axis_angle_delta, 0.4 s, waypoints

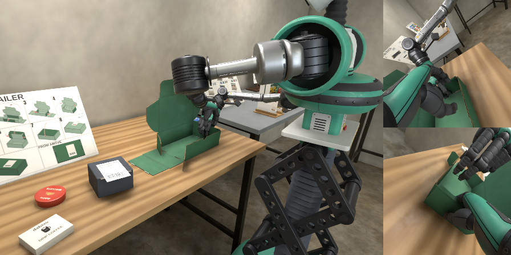R 477 -114 809, 1 6 -100, -2 100 6, 3, tips 17 59 121, 21 77 125, 4 76 125, -12 75 121, -27 78 109. L 427 -29 898, 1 -16 -99, -4 99 -16, 50, tips 15 -14 124, 23 -77 125, 7 -81 126, -10 -40 66, -21 -39 60. Base. Camera -142 920 1308, 54 -76 -36, -80 -60 6

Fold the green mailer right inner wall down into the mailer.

right position: 0.1 0.0 -1.1; rotation: -0.48 0.52 -0.71 0.7; gripper: 0.0; thumb: 0.4 3.2 -2.3; index: 0.0 -2.2 -0.5; middle: 0.0 -1.1 -0.3; ring: 0.0 -0.5 -0.1; little: 0.0 -0.4 0.0
left position: -1.3 5.4 2.0; rotation: -0.19 -0.09 0.98 16.7; gripper: 5.0; thumb: 0.0 0.0 0.1; index: 0.0 -0.2 0.0; middle: 0.0 0.2 -0.1; ring: 0.0 0.0 0.0; little: 0.0 0.0 0.0
base: 0.0 0.0 0.0
